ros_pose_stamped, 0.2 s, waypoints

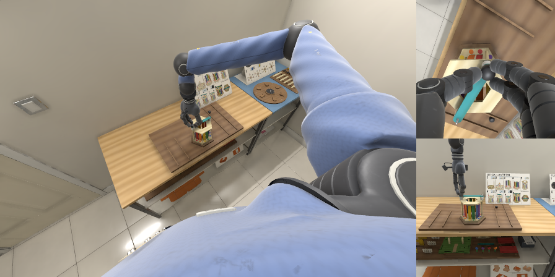R 696 -135 212, 0 0 -100, 76 66 0, 11, tips 0 -17 177, 15 15 178, -15 17 178. Base. Head -20 55. Camera 125 -30 888, 53 -19 -82, -34 -94 0
pose: {position: {x: 0.6956, y: -0.1350, z: 0.2124}, orientation: {x: 0.415, y: 0.910, z: 0.000, w: 0.002}}
gripper: {position: 0.0109}
thumb: {thumb_x: 0.0000, thumb_y: -0.0170, thumb_z: 0.1766}
index: {index_x: 0.0152, index_y: 0.0155, index_z: 0.1775}
middle: {middle_x: -0.0152, middle_y: 0.0172, middle_z: 0.1781}
base: {forward: 0.0000, left: 0.0000, turn_left: 0.000}
head: {pan: -0.346, tilt: 0.962}

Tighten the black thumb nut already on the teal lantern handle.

pose: {position: {x: 0.6953, y: -0.1338, z: 0.2111}, orientation: {x: 0.590, y: 0.808, z: 0.000, w: 0.001}}
gripper: {position: 0.0005}
thumb: {thumb_x: 0.0000, thumb_y: -0.0130, thumb_z: 0.1752}
index: {index_x: 0.0152, index_y: 0.0142, index_z: 0.1772}
middle: {middle_x: -0.0152, middle_y: 0.0141, middle_z: 0.1773}
head: {pan: -0.344, tilt: 0.961}
